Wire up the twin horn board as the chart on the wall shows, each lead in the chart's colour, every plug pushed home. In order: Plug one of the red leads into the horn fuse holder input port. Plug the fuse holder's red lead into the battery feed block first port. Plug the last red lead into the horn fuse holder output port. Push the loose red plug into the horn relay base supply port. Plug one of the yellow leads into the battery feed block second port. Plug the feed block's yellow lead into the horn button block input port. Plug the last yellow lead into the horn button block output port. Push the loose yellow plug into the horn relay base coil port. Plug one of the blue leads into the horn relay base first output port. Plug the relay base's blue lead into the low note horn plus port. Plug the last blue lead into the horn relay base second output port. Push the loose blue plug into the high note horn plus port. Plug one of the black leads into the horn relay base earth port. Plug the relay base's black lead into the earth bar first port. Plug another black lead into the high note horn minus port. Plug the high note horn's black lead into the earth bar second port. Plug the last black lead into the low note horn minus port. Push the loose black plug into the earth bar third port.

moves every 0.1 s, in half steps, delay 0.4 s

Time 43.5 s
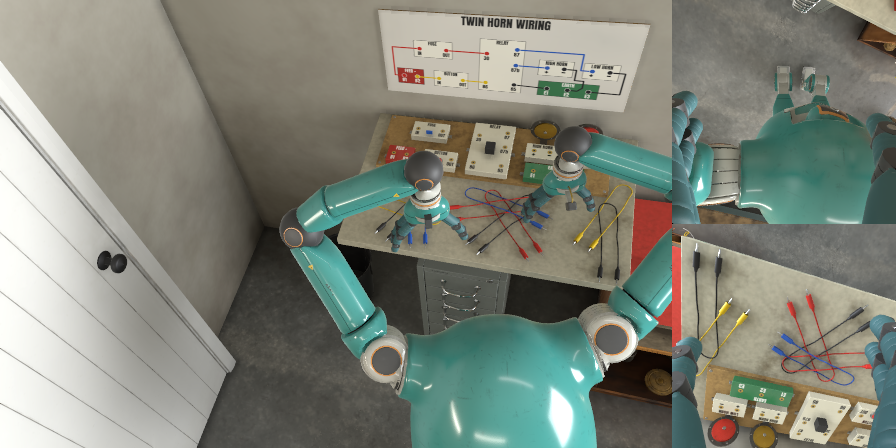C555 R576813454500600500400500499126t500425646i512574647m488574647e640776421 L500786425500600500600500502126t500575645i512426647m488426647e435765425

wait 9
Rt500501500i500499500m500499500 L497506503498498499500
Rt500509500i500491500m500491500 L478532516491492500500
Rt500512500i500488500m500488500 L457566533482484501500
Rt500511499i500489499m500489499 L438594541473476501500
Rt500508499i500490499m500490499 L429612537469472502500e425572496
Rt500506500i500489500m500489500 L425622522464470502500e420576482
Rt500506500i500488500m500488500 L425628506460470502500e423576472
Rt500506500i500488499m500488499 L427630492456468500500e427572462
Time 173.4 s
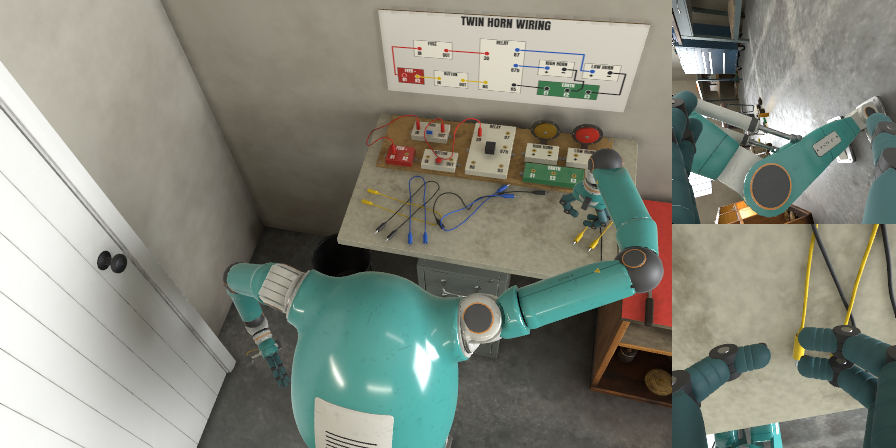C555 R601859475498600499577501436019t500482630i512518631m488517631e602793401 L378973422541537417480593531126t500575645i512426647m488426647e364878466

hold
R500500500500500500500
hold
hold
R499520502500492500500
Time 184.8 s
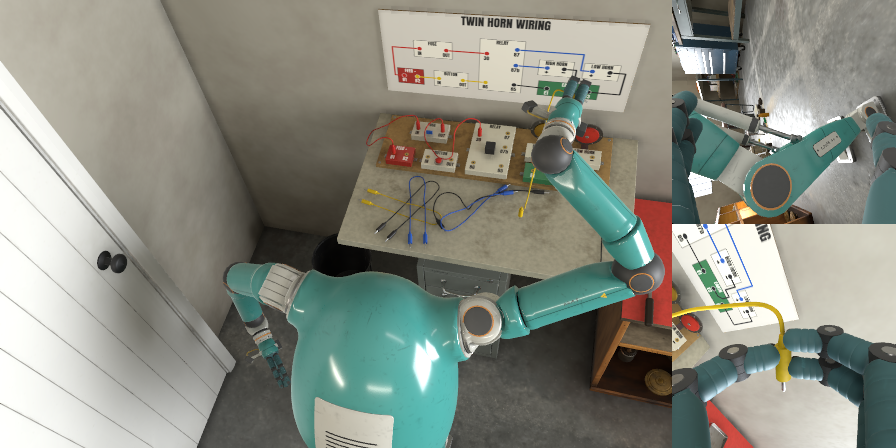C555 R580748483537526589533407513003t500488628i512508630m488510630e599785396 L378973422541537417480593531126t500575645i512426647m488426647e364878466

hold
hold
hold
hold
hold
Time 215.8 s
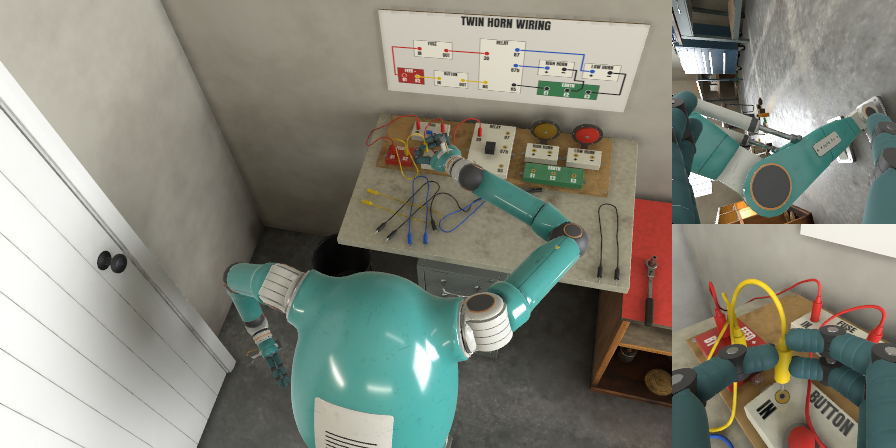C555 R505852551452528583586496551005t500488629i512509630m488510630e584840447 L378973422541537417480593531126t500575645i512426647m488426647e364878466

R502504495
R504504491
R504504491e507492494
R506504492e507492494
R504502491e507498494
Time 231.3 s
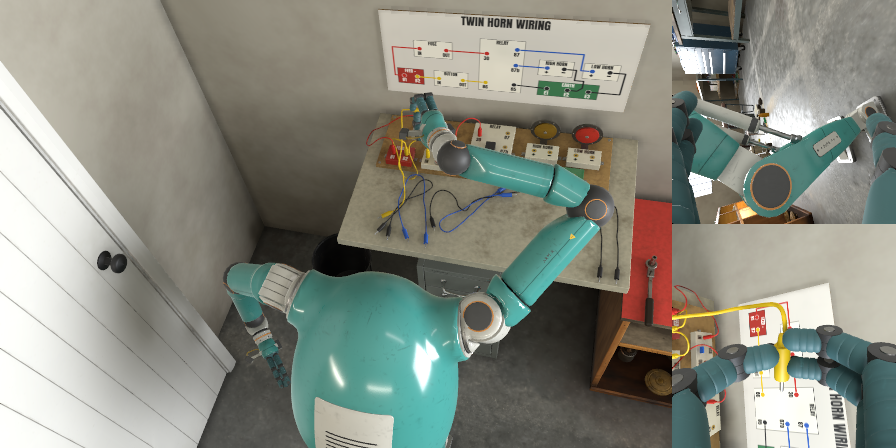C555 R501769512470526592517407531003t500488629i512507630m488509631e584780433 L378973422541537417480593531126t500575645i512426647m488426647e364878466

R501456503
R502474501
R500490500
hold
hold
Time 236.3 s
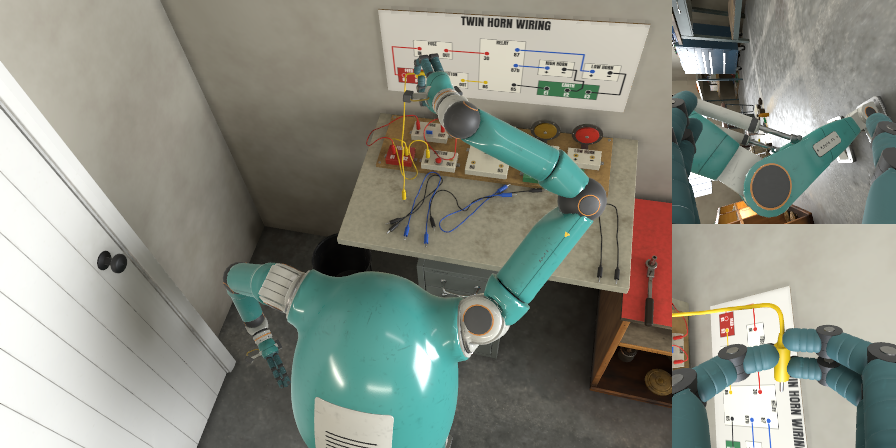C555 R504748514470525592517406531003t500488629i512507630m488509631e579773432 L378973422541537417480593531126t500575645i512426647m488426647e364878466

hold
hold
hold
hold
hold
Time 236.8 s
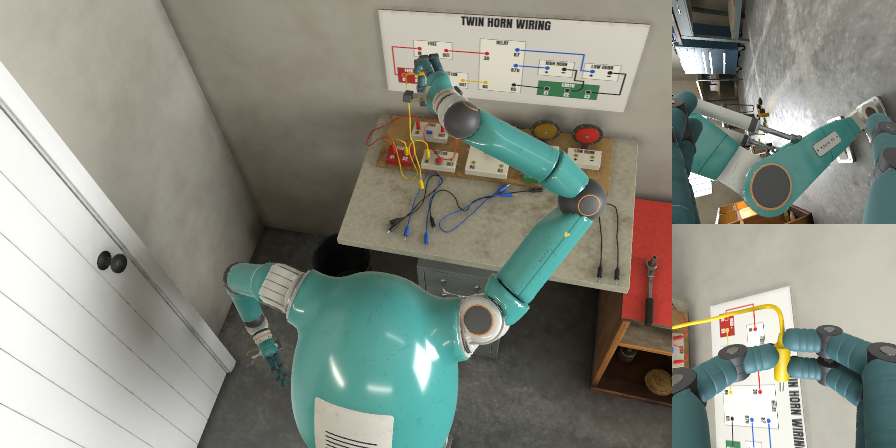C555 R504748514470525592517406531003t500488629i512507630m488509631e579773432 L378973422541537417480593531126t500575645i512426647m488426647e364878466

hold
hold
hold
hold
hold
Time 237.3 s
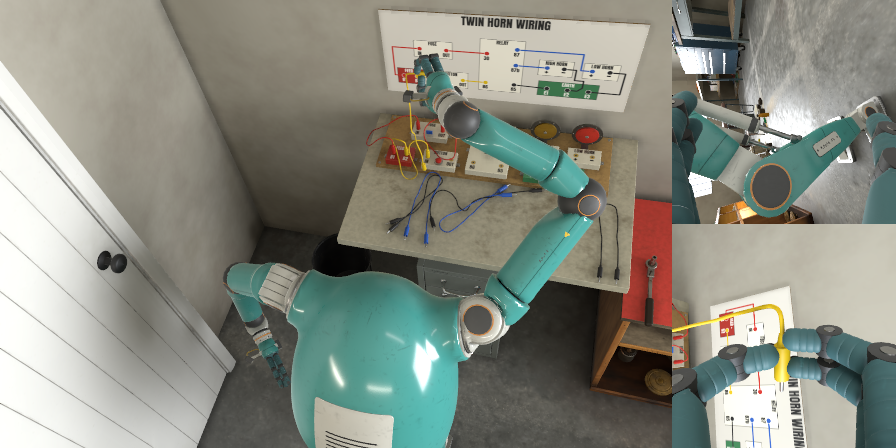C555 R504748514470525592517406531003t500488629i512507630m488509631e579773432 L378973422541537417480593531126t500575645i512426647m488426647e364878466

hold
hold
hold
hold
hold
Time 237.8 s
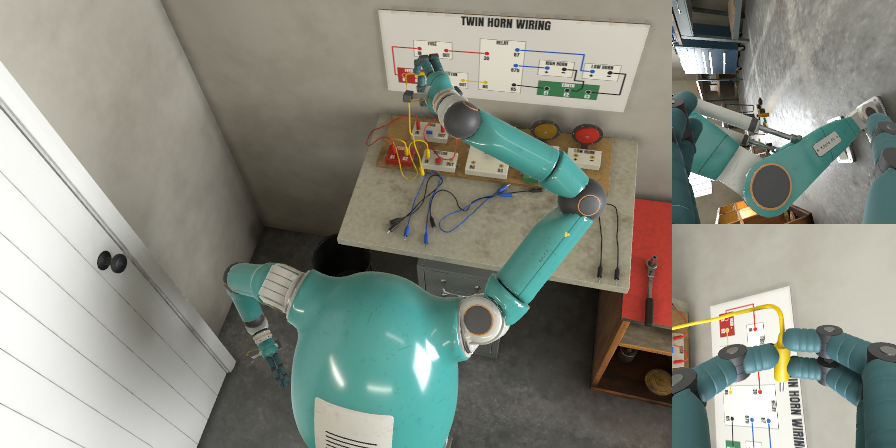C555 R504748514470525592517406531003t500488629i512507630m488509631e579773433 L378973422541537417480593531126t500575645i512426647m488426647e364878466

hold
hold
hold
hold
hold
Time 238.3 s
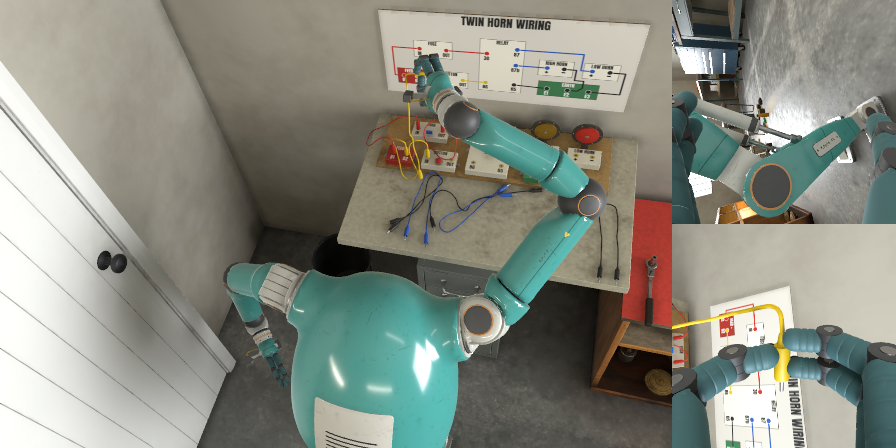C555 R504748514470525592517406531003t500488629i512507630m488509631e579773432 L378973422541537417480593531126t500575645i512426647m488426647e364878466

hold
hold
hold
hold
hold
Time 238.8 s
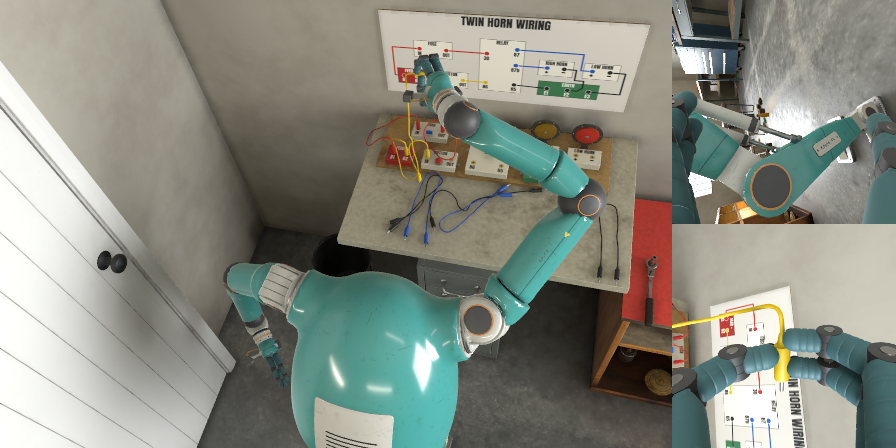C555 R504748514470525592517406531003t500488629i512507630m488509631e579773432 L378973422541537417480593531126t500575645i512426647m488426647e364878466

hold
hold
hold
hold
hold
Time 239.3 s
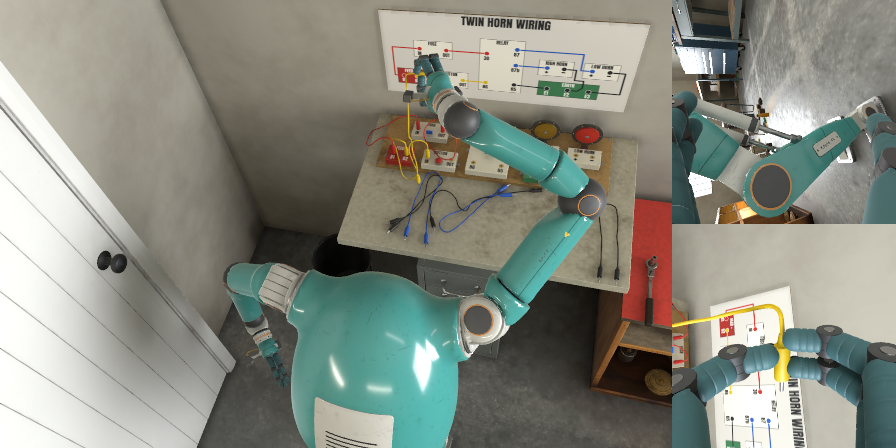C555 R504748514470525592517406531003t500488629i512507630m488509631e579773432 L378973422541537417480593531126t500575645i512426647m488426647e364878466

hold
hold
hold
hold
hold
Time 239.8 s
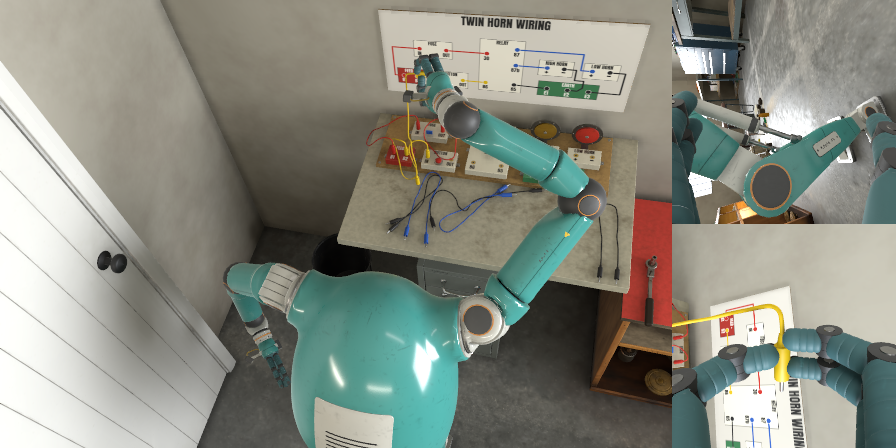C555 R504748514470525592517406531003t500488629i512507630m488509631e579773432 L378973422541537417480593531126t500575645i512426647m488426647e364878466

hold
hold
hold
hold
hold
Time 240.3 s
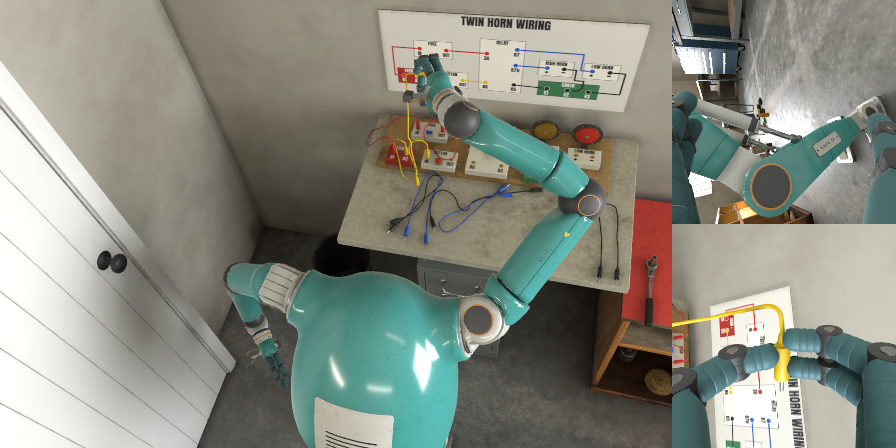C555 R504748514470525592517406531003t500488629i512507630m488509631e579773432 L378973422541537417480593531126t500575645i512426647m488426647e364878466

hold
hold
hold
hold
R528498475
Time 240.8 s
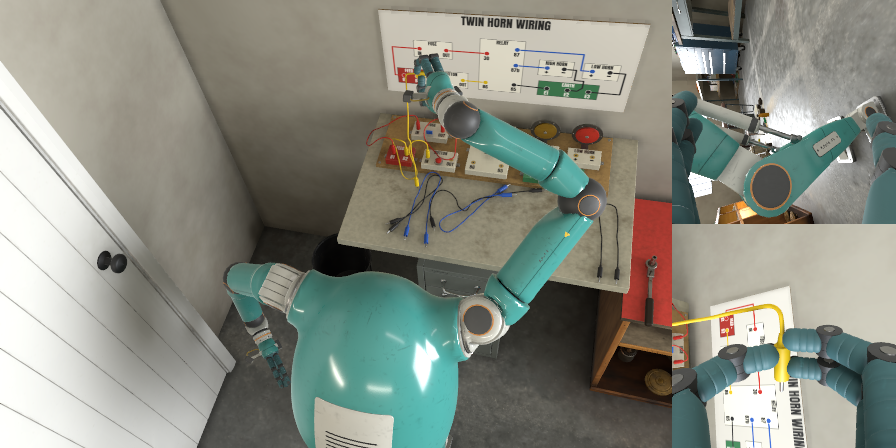C555 R504748514470525592517406531003t500488629i512507630m488509631e579773432 L378973422541537417480593531126t500575645i512426647m488426647e364878466

R560498448497500501500t500512493i500491494m500489494
R587496427494504508500t500510494i500492495m500490495
R596500420492510514500t500509495i500493496m500491496
R596510420488514517500m500492496e551524409
R593526427486518518500t500508496i500494497
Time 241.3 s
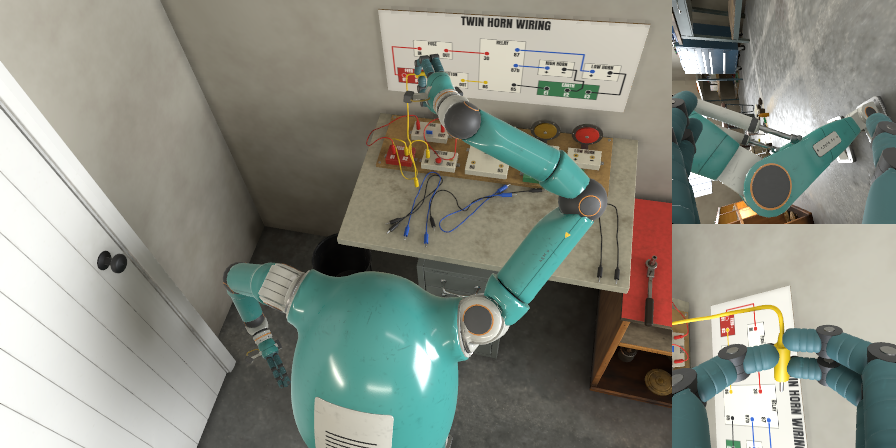C555 R507748510470525592517406531003t500488629i512507630m488509631e583775428 L378973422541537417480593531126t500575645i512426647m488426647e364878466

R583552445484528521500
R570582465482536521500m500493496
R543604501483540519500
R517610531485538513500t500507496
R494610554488532508500e491498546
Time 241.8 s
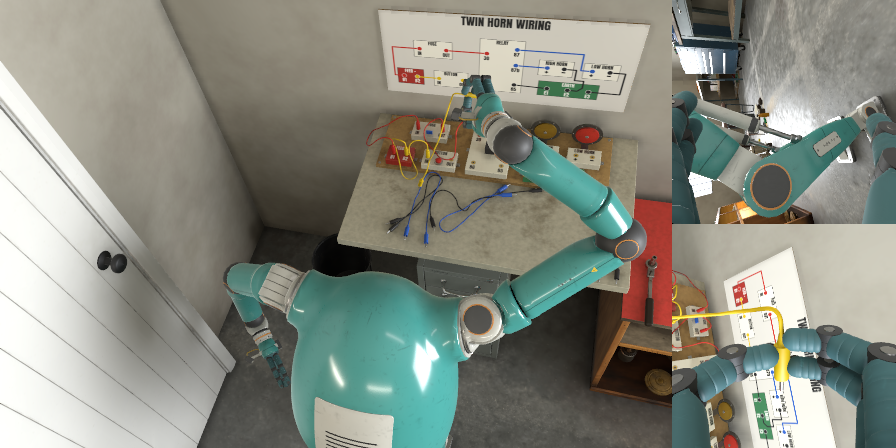C555 R533752490478530593534413536003t500488629i512507631m488509631e597783405 L378973422541537417480593531126t500575645i512426647m488426647e364878466

R479604567491526505500e483494569
R470596572496518500500e479500583
R465596579499510497500e477510586
R466596581501502494500
R468594578504494491500
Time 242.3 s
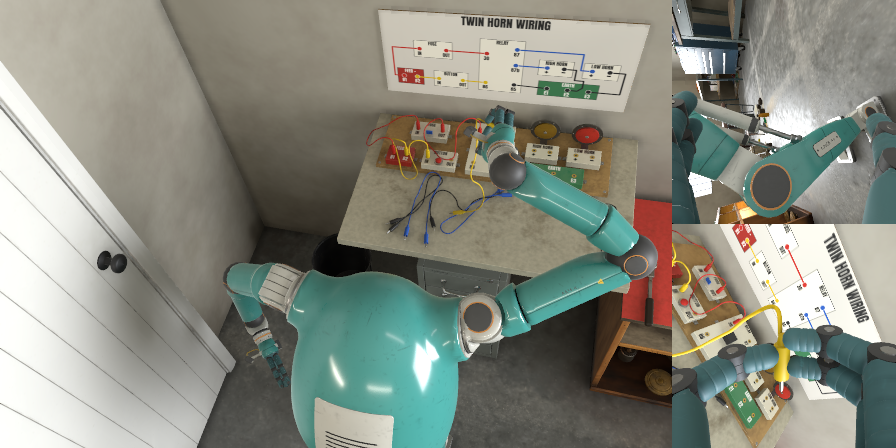C555 R540780496504541591556423532003t500488629i512507631m488509631e597785410 L378973422541537417480593531126t500575645i512426647m488426647e364878466

R471594577507486488500
R471594577508478486500
R474600578511470485500e500558535
R478600575512466488500
R484594565510468511500
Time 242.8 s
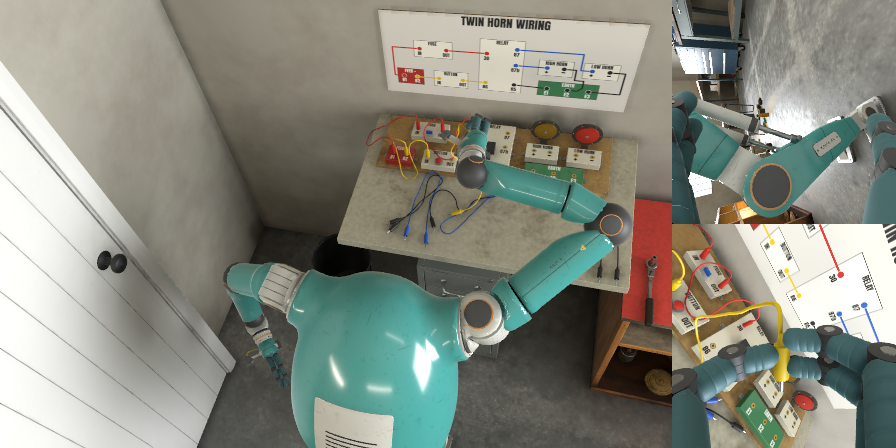C555 R531805517509540591553421529003t500488629i512507631m488509631e592793430 L378973422541537417480593531126t500575645i512426647m488426647e364878466

R486586557505476537500
R491570544500484555500
R494558533492490564500
R498550525485494570500e503578497
R497544523480498570500e499588497
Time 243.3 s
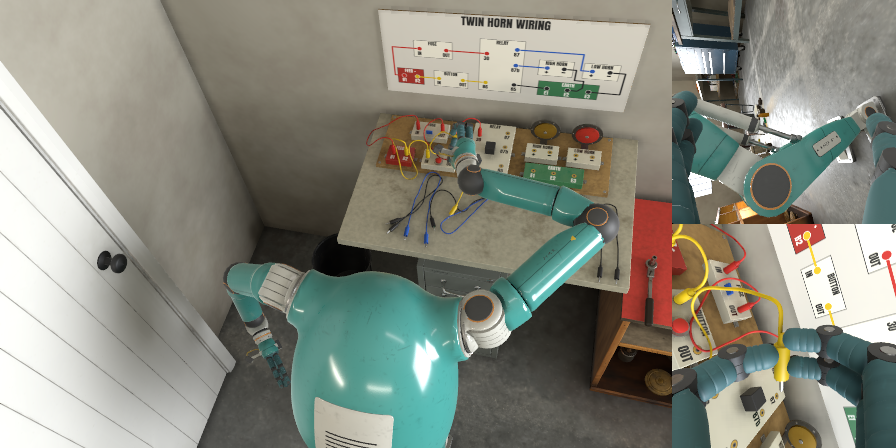C555 R525831537486531594545417534003t500488629i512507631m488509631e593811437 L378973422541537417480593531126t500575645i512426647m488426647e364878466

R496540518477506568500e494588499
R498536514476514564500e488576501
R498528510479516552500e488556501
R498518505487512536500
R499510502494506519500
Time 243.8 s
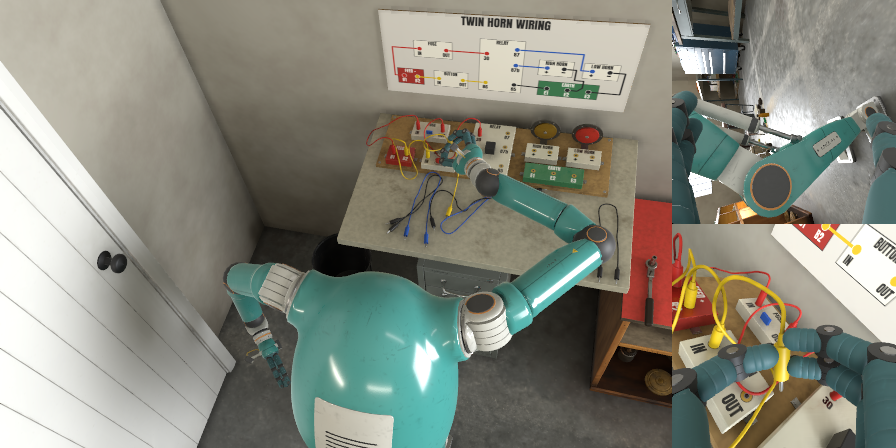C555 R523845545463526589581461545003t500488629i512507631m488509631e594833436 L378973422541537417480593531126t500575645i512426647m488426647e364878466

hold
hold
hold
R507502490t500508496
R514506482m500492496
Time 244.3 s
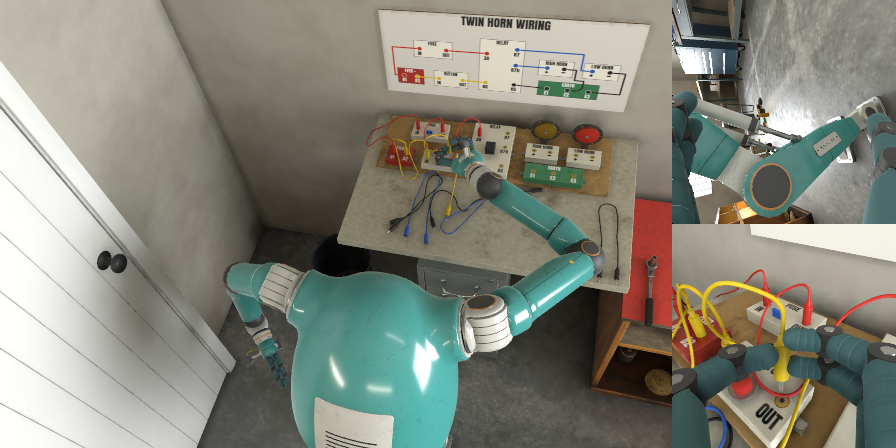C555 R522851547462525589592498539003t500488629i512507631m488509631e592842436 L378973422541537417480593531126t500575645i512426647m488426647e364878466

R513516486
R503522497
R497516512
R496504524
R495500531
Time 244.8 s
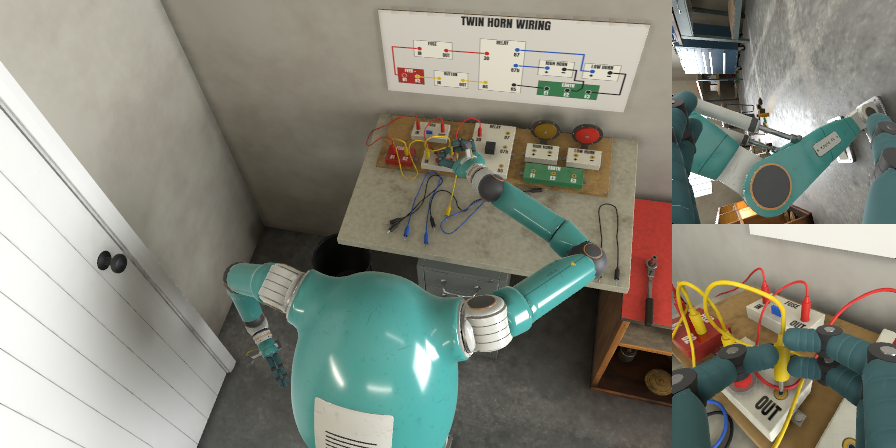C555 R524851544463525589592498539003t500488629i512507631m488509631e593843434 L378973422541537417480593531126t500575645i512426647m488426647e364878466

R495500531
R495500531
R496498529
R498500519
R498498505
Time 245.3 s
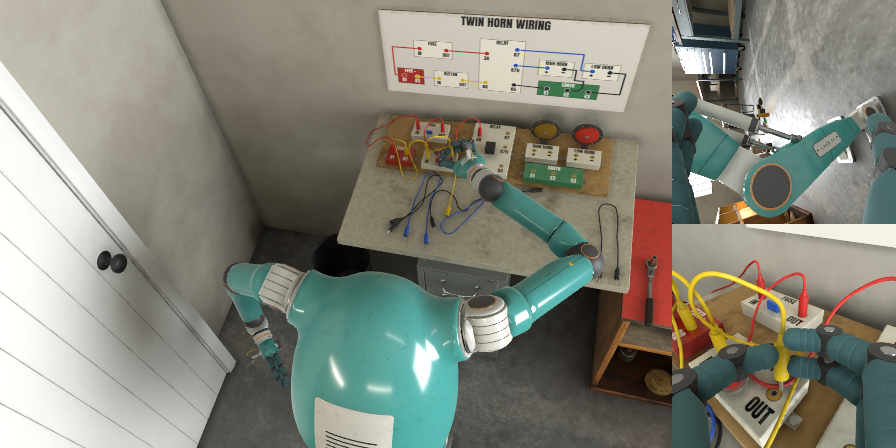C555 R523854549462525589592498539003t500488629i512508631m488509631e590844438 L378973422541537417480593531126t500575645i512426647m488426647e364878466

R501488492
R503474484
R500472476
R494480473
R496494474
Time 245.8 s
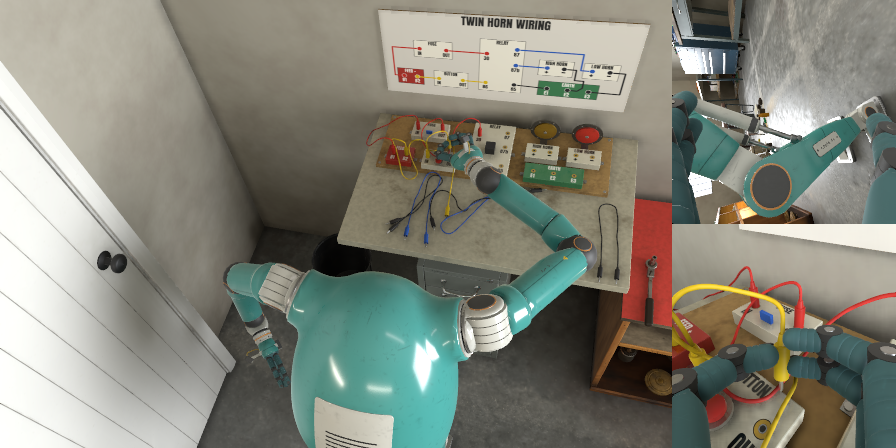C555 R522854554462525589592498539003t500488629i512508631m488509631e589843440 L378973422541537417480593531126t500575645i512426647m488426647e364878466

R499504478
R502508486
hold
hold
hold
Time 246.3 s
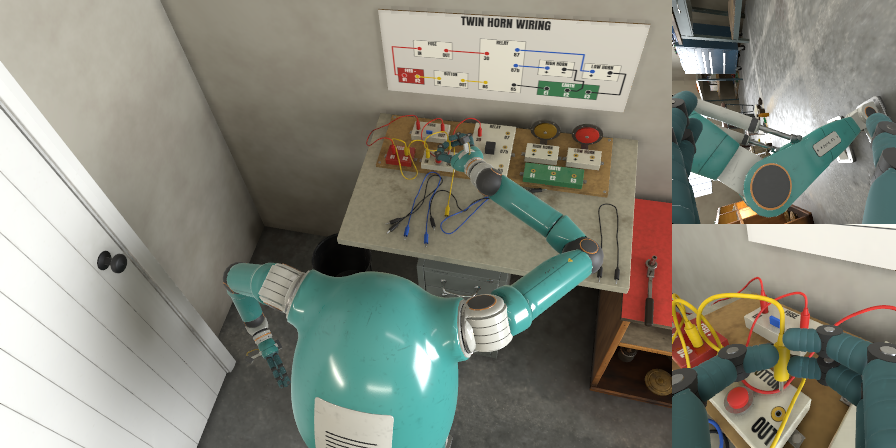C555 R522849547462525589592498539003t500488629i512508631m488509631e592842437 L378973422541537417480593531126t500575645i512426647m488426647e364878466

Re503478503
Re507460503
Re507454505
Re504456506
Re505452504
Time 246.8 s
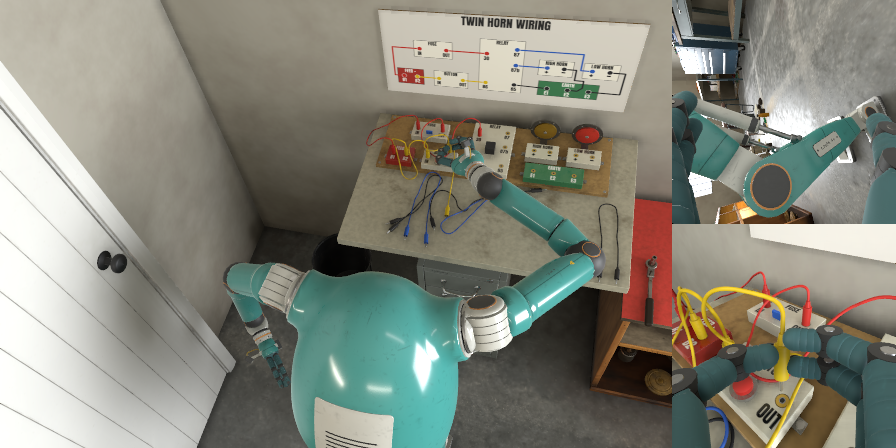C555 R522850546462525589592498539003t500488629i512508631m488509631e592841436 L378973422541537417480593531126t500575645i512426647m488426647e364878466

Re502454505
hold
hold
hold
hold
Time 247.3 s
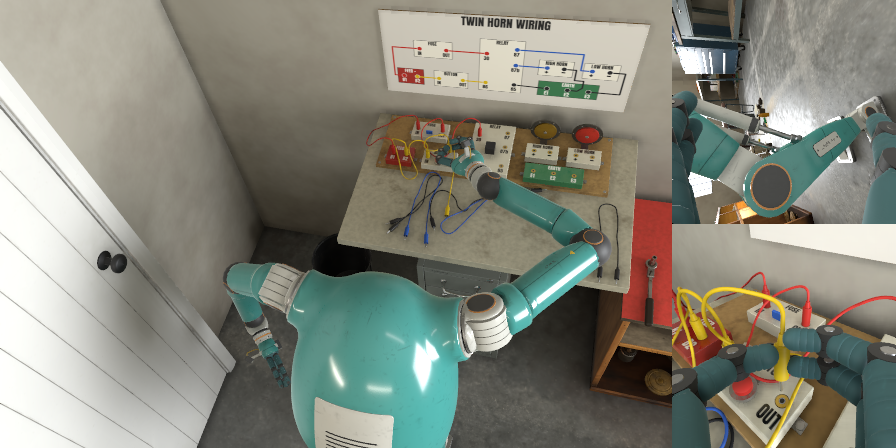C555 R522850546463525589592498539003t500488629i512508631m488509631e594829438 L378973422541537417480593531126t500575645i512426647m488426647e364878466

R500506500498500499500
R501512498t500507496m500493496
R501516498499500497500t500506497i500495498m500494497
R500516500e498520499
R499514502t500505497e498522499
R498512504i500496497e497520501
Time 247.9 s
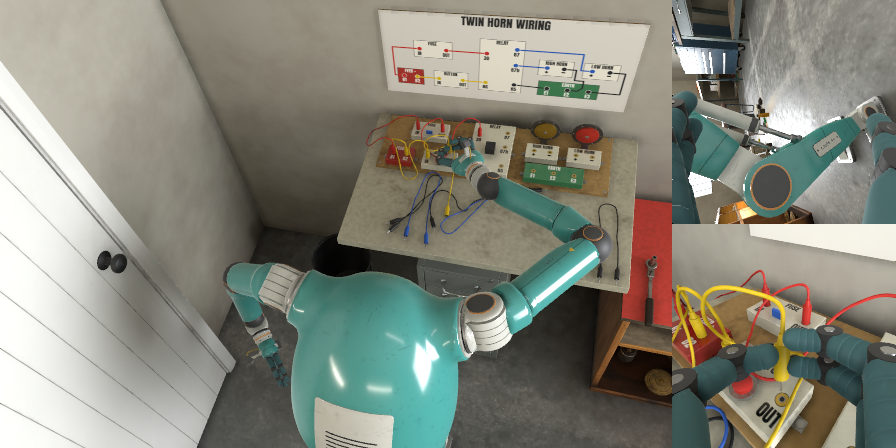C555 R522851546463526589592498539003t500488629i512507631m488509631e594828438 L378973422541537417480593531126t500575645i512426647m488426647e364878466

R498510505m500495497e497518501
R498510504i500496498e495520502
R501506498t500505498e500516496
R501504492e503512493
R502504490e504512491
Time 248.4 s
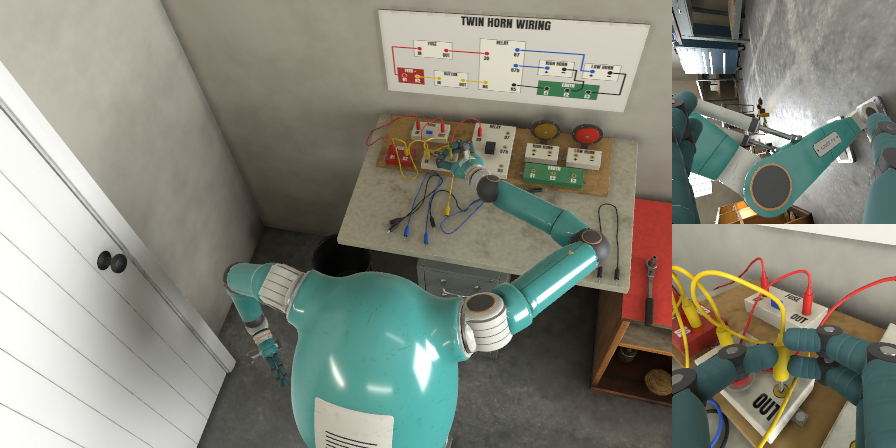C555 R522855547463526589592497539004t500487629i512508631m488509632e593833438 L378973422541537417480593531126t500575645i512426647m488426647e364878466

R505504489e505512489
R505506489e505512489
R505506489e505512489
R505506489e505512489
R504506491e504512491
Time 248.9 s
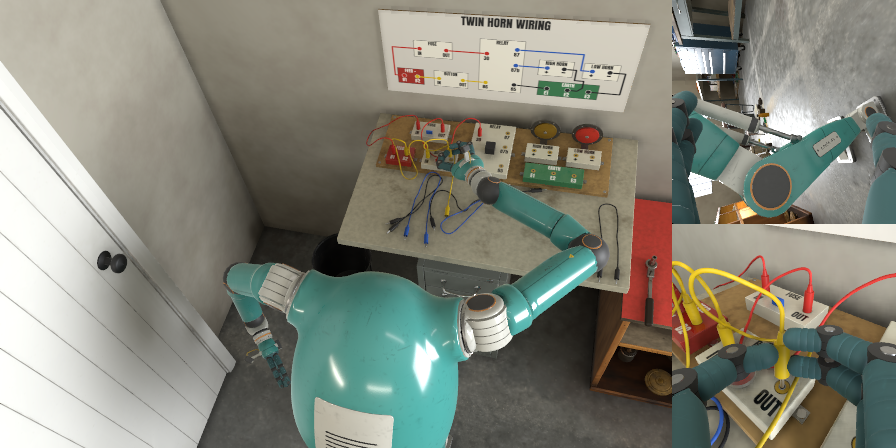C555 R523855545463526589592497539004t500487630i512508631m488509632e593836436 L378973422541537417480593531126t500575645i512426647m488426647e364878466

Re502508495
R503504497
hold
hold
R502510501498500504500t500507496m500494497
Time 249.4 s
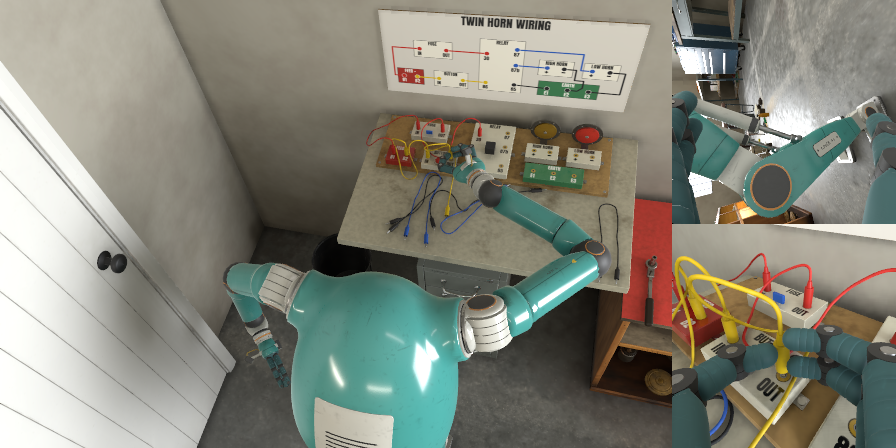C555 R523855543463526589592497539004t500487631i512507631m488509632e594839434 L378973421541537417480593531126t500575645i512426647m488426647e364878466

R504516502498500505500t500512492i500492495m500490494e497518497
R502520501497500503500t500517488i500488492m500486491e497522497
R502522501i500487492m500485491e496520498
R502526501496502500500e496520498
R502530501494502499500e495520498
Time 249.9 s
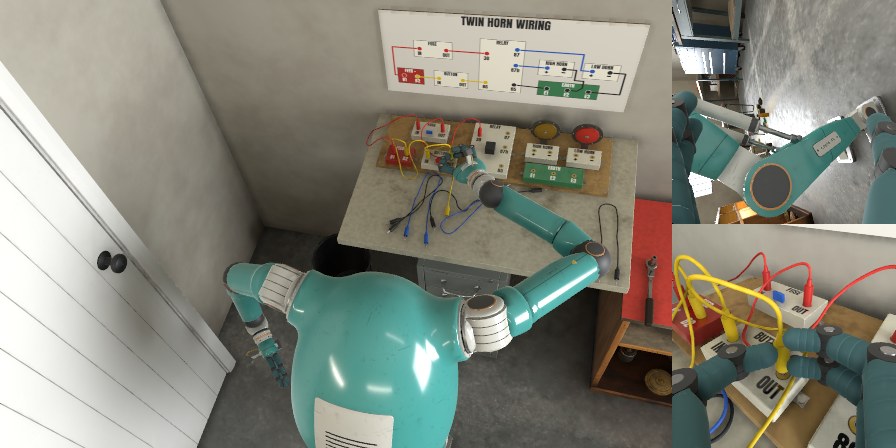C555 R523856543462525589592499540004t500487631i512507631m488509632e594841434 L378973422541537417480593531126t500575645i512426647m488426647e364878466

R502530501e495520498
R502534501495500498500e495522498
R502536501e496518498
R502534501
R502522501496502500500e497516497
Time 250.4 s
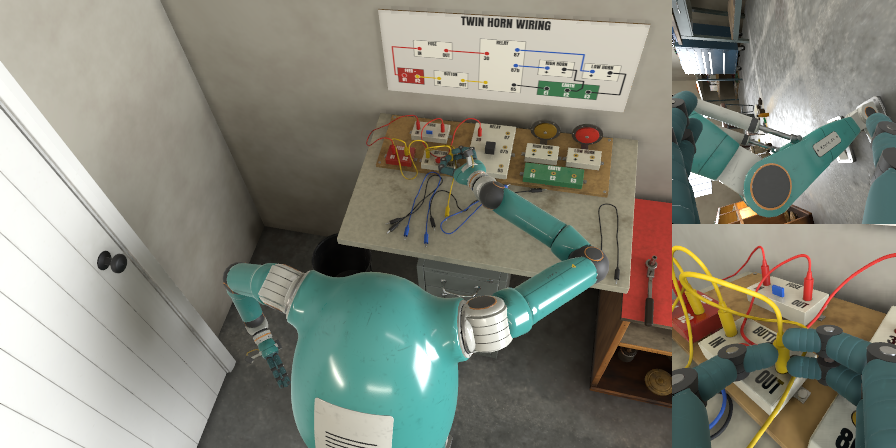C555 R524857543462526589592500539004t500487631i512507631m488509632e593844433 L378973422541537417480593532126t500575645i512426647m488426647e364878466

R502510501497502501500e495520496
R502506501500500500500e497516497
hold
hold
hold
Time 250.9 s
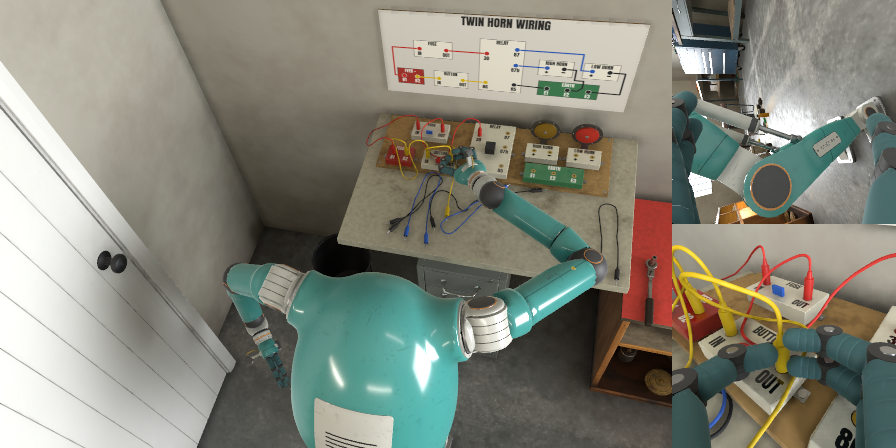C555 R524857543462526589592500539004t500487631i512507631m488509632e593847433 L378973422541537417480593531126t500575645i512426647m488426647e364878466

Ri500487492
Rt500512491i500492495m500490494
Rt500502496i500502498m500500497
Rt500495499i500509500m500508499
Rt500494499i500511500m500509499
Rt500494500i500511501
R500500500t500497500i500506501
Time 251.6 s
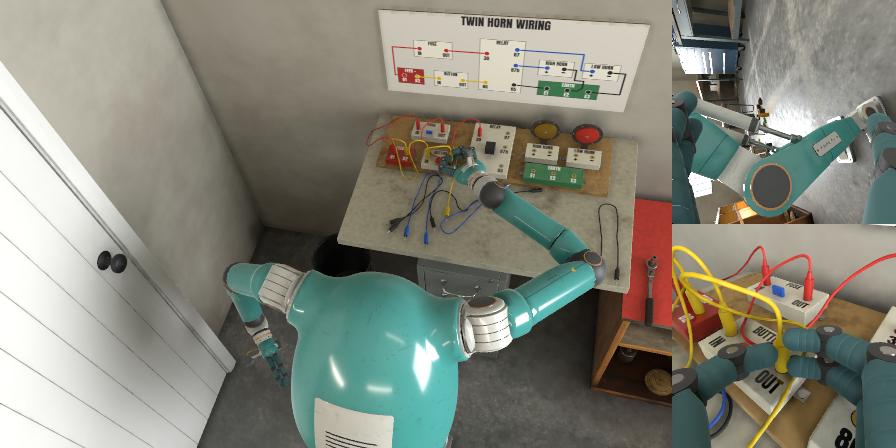C555 R524857543462526589592500540004t500487630i512508630m488509631e593848433 L378973422541537417480593531126t500575645i512426647m488426647e364878466

Ri500501500
Ri500499500
Rt500501500
Rm500499500
hold
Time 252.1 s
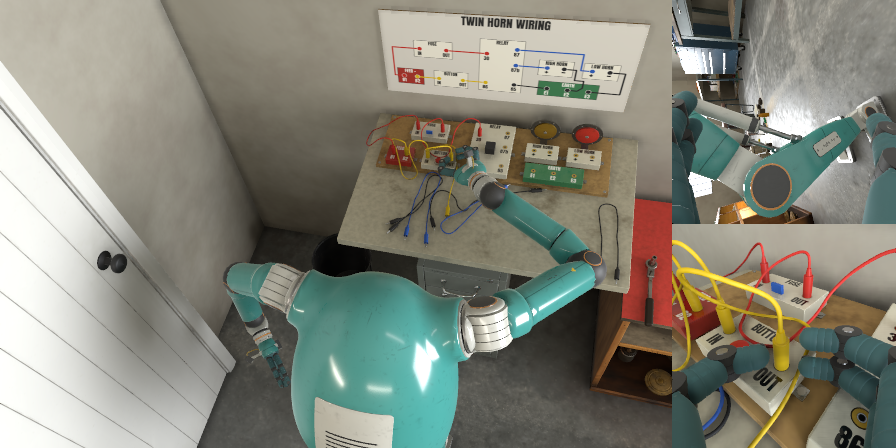C555 R524858543462526589592500539020t500481629i512519630m488518630e593848433 L378973422541537417480593531126t500575645i512426647m488426647e364878466

hold
R502492496
R504484491
R507472484
R510466476497500501500
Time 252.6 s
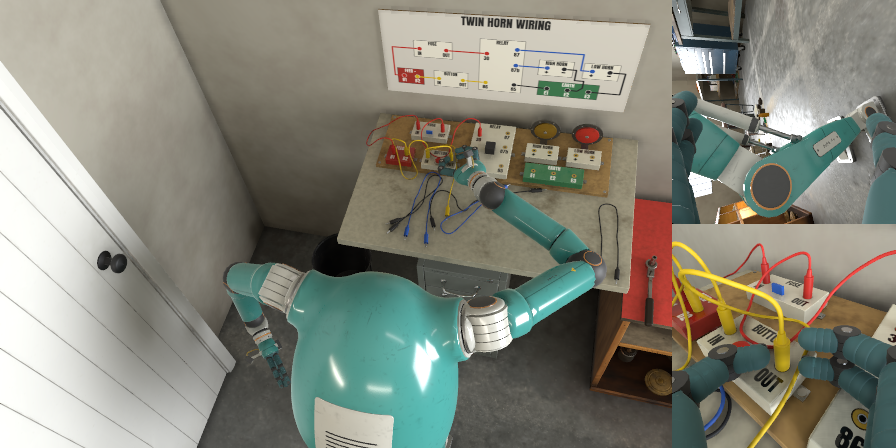C555 R524858543462526589592500540019t500482629i512518630m488517630e593848433 L378973422541537417480593531126t500575645i512426647m488426647e364878466

R509466465489502500500
R506472457478504499500
R499480454466508498500
R494490454458510497500
R490498454453510497500
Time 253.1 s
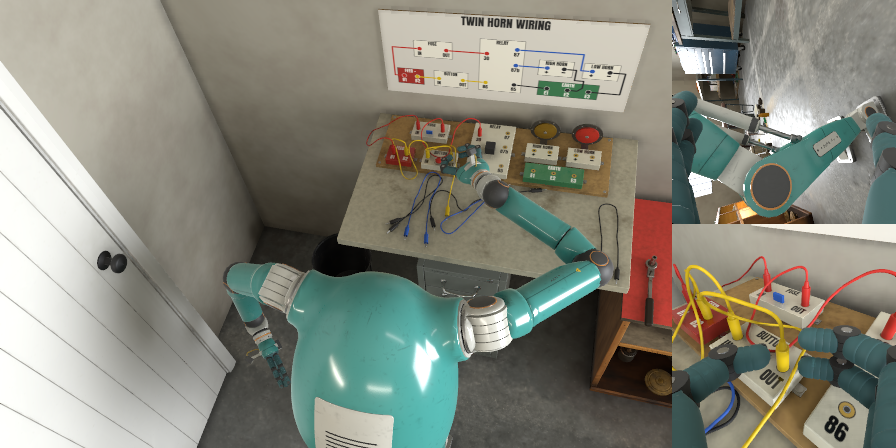C555 R526851538462529588592501539019t500482629i512518630m488517630e596841429 L378973422541537417480593531126t500575645i512426647m488426647e364878466

R489502456451512496500
R486504457452514494500e483454534
R485508460454514495500e476462540
R486512463455516493500e473468541
R485514460453516492500
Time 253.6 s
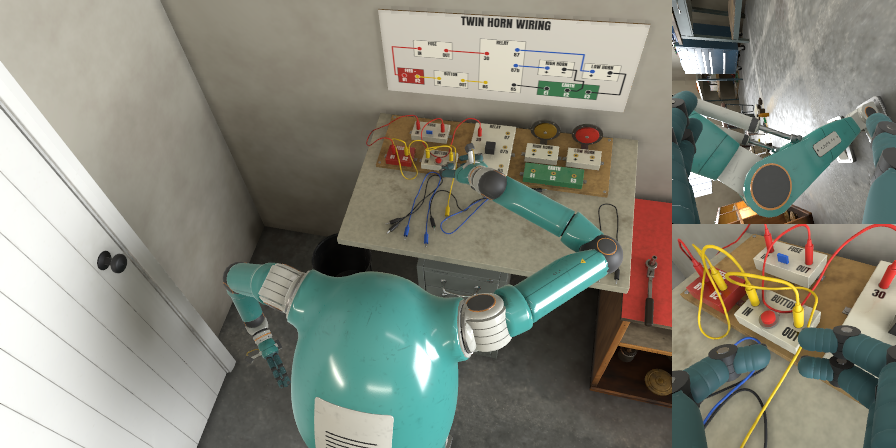C555 R524849525471560574595511528019t500482629i512518630m488517630e597826432 L378973422541537417480593531126t500575645i512426647m488426647e364878466

R484514462454518491500
R485518465457518490500
R485518469457518488500
R485522469457520488500
R483526473460520487500
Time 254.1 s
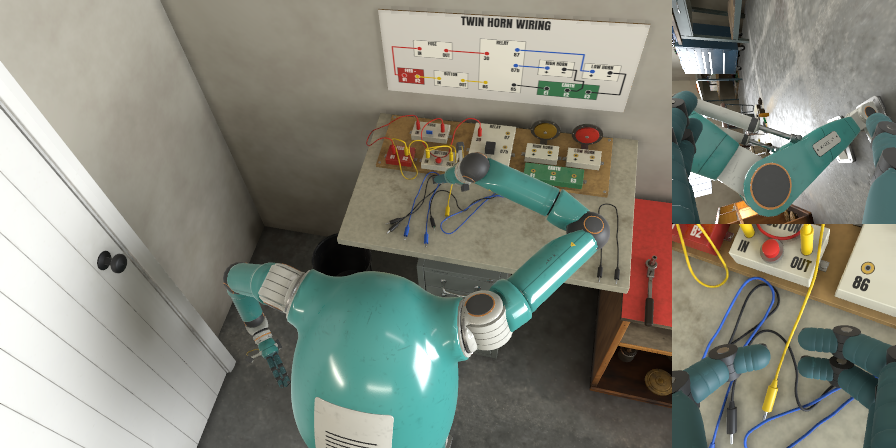C555 R520853513484588545599513509019t500482629i512518630m488517630e589818444 L378973422541537417480593531126t500575645i512426647m488426647e364878465

R486528476463518486500
R490530483468516488500
R494528489478512490500
R496520494489506495500
hold
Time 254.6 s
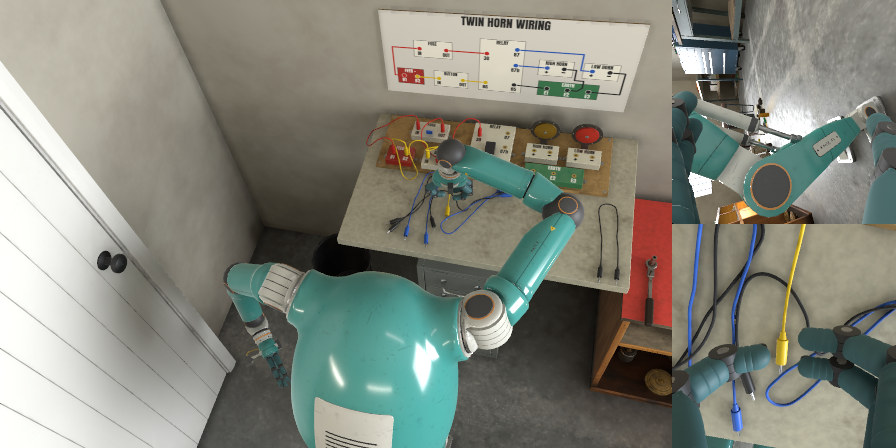C555 R517860505501599511599501488019t500482629i512518630m488517630e577816456 L378973422541537417480593531126t500575645i512426647m488426647e364878466

hold
R500500500500500500500
R500502500
R500520500499504502500
R500538500498506504500
R500538500499504502500
